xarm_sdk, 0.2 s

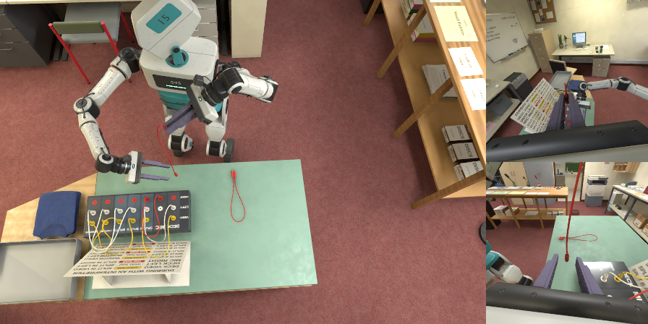R 538 29 181, -18 81 -55, 98 13 -12, 44. L 511 110 576, 47 -73 -50, -84 -54 0, 10. Base. Camera 962 401 1507, -37 -3 -93, -15 99 2
right.set_servo_cartesian([537.6, 29.3, 181.1, -167.9, -55.5, 87.8])
right.set_gripper_position(291)
left.set_servo_cartesian([511.2, 110.5, 575.8, -179.5, -60.0, -57.6])
left.set_gripper_position(70)
base.move(0.0, 0.0, 0.0)

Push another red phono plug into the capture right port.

right.set_servo_cartesian([537.1, 30.6, 180.2, -168.1, -55.5, 87.7])
left.set_servo_cartesian([511.3, 110.6, 575.9, -179.6, -60.1, -57.5])
left.set_gripper_position(0)
base.move(-0.1, 0.0, 0.0)
